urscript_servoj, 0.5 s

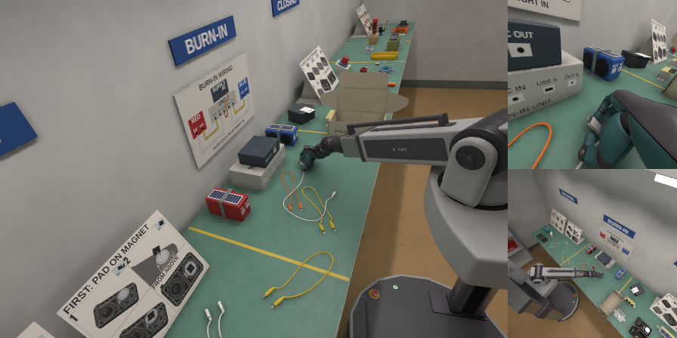R joints 45 65 72 13 -20 26, 542 -425 3, 45 15 -88, 32 -95 0, 10, tips 17 28 104, 18 68 106, 6 37 87, -9 31 78, -19 32 70. Torso joints 702. Base. Camera 373 633 785, 29 -76 -58, -96 -25 -15
servoj([0.7863, 1.1395, 0.072, 0.2224, -0.3576, 0.4533])
rq_move(229)
set_thumb([0.017, 0.028, 0.104])
set_index([0.018, 0.068, 0.106])
set_middle([0.006, 0.037, 0.087])
set_ring([-0.009, 0.031, 0.078])
set_little([-0.019, 0.032, 0.070])
set_torso([0.702])
set_base([0.000, 0.000, 0.0000])

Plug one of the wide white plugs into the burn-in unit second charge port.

servoj([0.8105, 1.1249, 0.069, 0.2804, -0.3486, 0.3811])
rq_move(228)
set_ring([-0.009, 0.032, 0.078])
set_little([-0.018, 0.032, 0.071])
set_base([0.000, 0.000, 0.0001])
